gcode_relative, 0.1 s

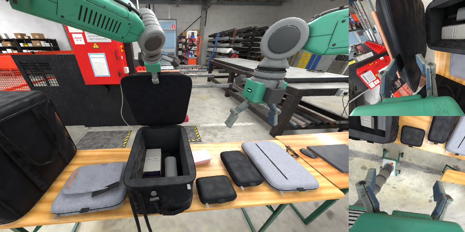R 428 -259 1313, 0 0 -100, 0 -100 0, 116. L 689 29 1410, 76 0 -65, -65 0 -76, 43. Base. Camera 135 -10 1520, 87 -6 -49, -7 -100 0

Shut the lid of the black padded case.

T2 G91 G1 X-16.3 Y-0.1 Z-9.1 A0.0 B-0.9 C0.0 S42.7
